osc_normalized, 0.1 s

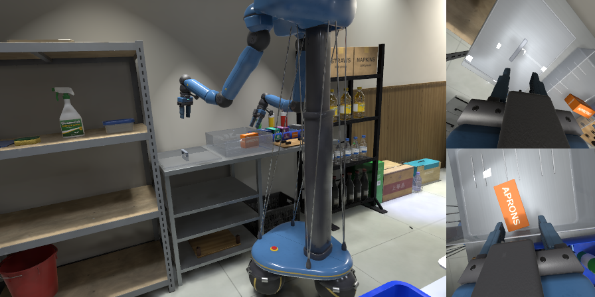R 484 -193 948, 17 47 -87, 94 -34 0, 69. L 642 299 1076, 17 2 -99, 14 -99 0, 42. Base. Camera -793 1299 1234, 72 -66 -22, -68 -72 -7

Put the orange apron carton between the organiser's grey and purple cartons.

[-0.003, 0.104, -0.020, 0.002, 0.000, 0.049, -0.47, 0.000, 0.000, 0.000, 0.000, 0.000, 0.000, 0.11, 0.000, 0.000, 0.000]
